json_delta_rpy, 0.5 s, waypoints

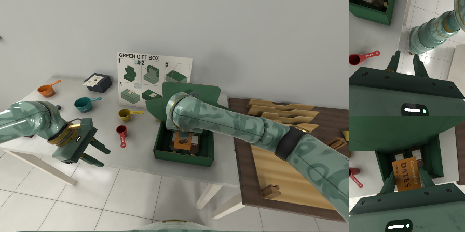R 424 -38 1040, 39 -6 -92, -15 -99 0, 56. L 316 237 1037, -8 -46 -88, -99 14 1, 36. Base. Head 0 49. Camera 113 0 1476, 66 0 -75, 0 -100 0

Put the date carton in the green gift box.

{"right": {"position": {"x": 44.1, "y": -13.3, "z": -62.2}, "rotation": {"roll": -0.6, "pitch": -6.4, "yaw": -0.2}, "grip": 0.41}, "left": {"position": {"x": 0.1, "y": 0.1, "z": -0.3}}, "base": {"forward": 0.0, "left": 0.1, "turn_left": 0.0}}
